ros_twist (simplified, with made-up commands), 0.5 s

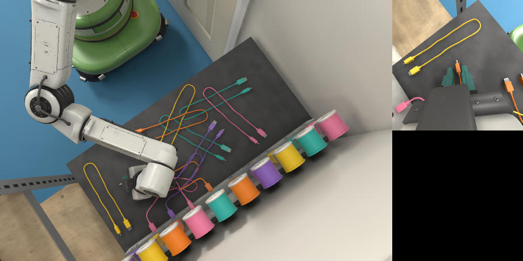R 805 -256 43, -23 -45 -86, -89 45 0, 21. Base. Camera 877 -49 1124, -8 6 -100, 58 81 0

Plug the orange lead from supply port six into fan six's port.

twist: {linear: {x: -0.004, y: -0.011, z: -0.042}, angular: {x: 0.00, y: 0.00, z: 0.03}}
gripper: {position: 0.021}
cmd_vel: {linear: {x: 0.000, y: 0.000}, angular: {z: 0.000}}
